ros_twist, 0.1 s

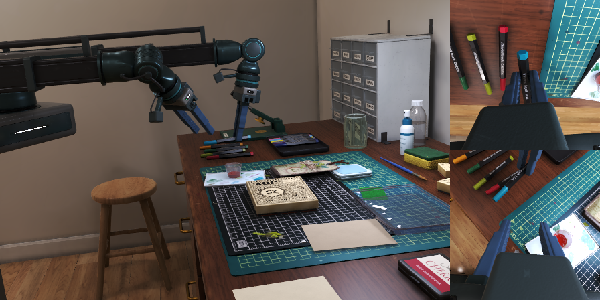R 528 400 124, 2 65 -76, 100 -2 1, 40. L 526 550 73, -14 -20 -97, 81 -59 0, 12. Camera 1335 -531 381, -60 76 -25, 79 60 -7

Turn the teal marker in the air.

right_twist: {linear: {x: 0.002, y: 0.004, z: -0.068}, angular: {x: -0.49, y: -0.01, z: 0.00}}
right_gripper: {position: 0.040}
left_twist: {linear: {x: -0.001, y: -0.004, z: -0.001}, angular: {x: 0.00, y: 0.01, z: 0.68}}
left_gripper: {position: 0.000}
